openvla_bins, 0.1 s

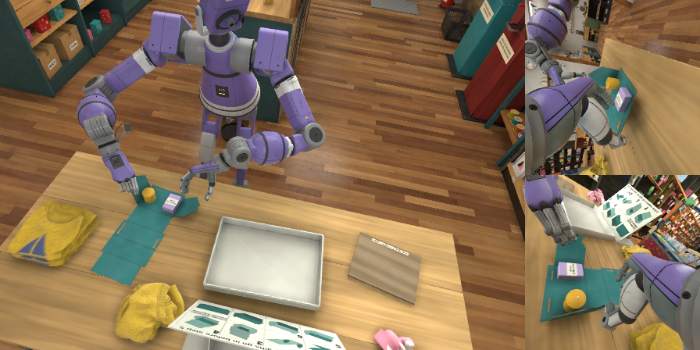R -440 42 1127, -4 68 74, 59 61 -53, 29, tips 16 16 107, 16 78 107, 6 43 74, -10 40 66. L -231 64 1174, -29 94 20, 94 32 -12, 62, tips 15 -8 125, 21 -86 125, 4 -86 125, -12 -86 122. Base. Camera 1042, 8 -63 -77

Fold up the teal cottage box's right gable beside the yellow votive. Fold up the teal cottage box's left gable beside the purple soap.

128 128 128 128 128 128 77 128 128 128 128 128 128 128 128 128 128 128 128 125 134 131 128 128 128 167 128 128 128 128 128 128 128 128 128 128 128 128 128 128 128
